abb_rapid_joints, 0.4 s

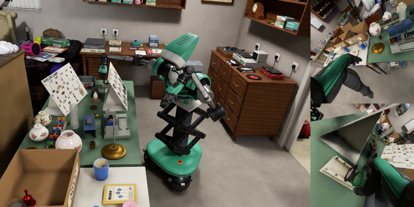R joints 50 87 -36 41 127 -94 -108, 383 -686 801, 7 -4 -100, 52 85 0, 42, tips 14 8 124, 15 85 126, 7 44 74, -10 40 66, -21 39 60. L joints 79 65 -14 117 74 -111 33, 483 324 1048, 1 0 -100, -100 -1 -1, 96, tips 15 12 123, 21 -106 124, 4 -106 125, -13 -107 122, -28 -104 102. Torso joints 125. Base. Camera 1378 1238 1701, -58 -67 -46, -78 62 8
T_ROB_R: MoveAbsJ [50.5,87.4,-35.7,40.7,126.9,-93.6,-107.6], vmax, fine, tool0;
T_ROB_R: g_MoveTo 41.7;
T_ROB_R: Set_thumb [14.5,7.8,124.5];
T_ROB_R: Set_index [14.8,85.3,125.7];
T_ROB_R: Set_middle [6.6,43.8,74.4];
T_ROB_R: Set_ring [-9.7,40.4,66.0];
T_ROB_R: Set_little [-21.4,38.7,59.5];
T_ROB_L: MoveAbsJ [78.9,64.5,-14.5,116.8,73.8,-110.7,33.0], vmax, fine, tool0;
T_ROB_L: g_MoveTo 96.0;
T_ROB_L: Set_thumb [15.1,12.0,123.1];
T_ROB_L: Set_index [21.1,-105.7,124.2];
T_ROB_L: Set_middle [4.0,-106.2,125.3];
T_ROB_L: Set_ring [-12.6,-106.9,121.5];
T_ROB_L: Set_little [-28.2,-104.4,102.2];
Set_torso [124.7];
Set_base [0.0,0.0,0.0];

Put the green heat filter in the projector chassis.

T_ROB_R: g_MoveTo 32.6;
T_ROB_R: Set_thumb [14.4,14.6,124.5];
T_ROB_R: Set_index [14.8,79.1,125.7];
T_ROB_R: Set_middle [6.6,43.8,74.5];
T_ROB_R: Set_ring [-9.8,40.4,65.2];
T_ROB_R: Set_little [-21.2,38.8,59.7];
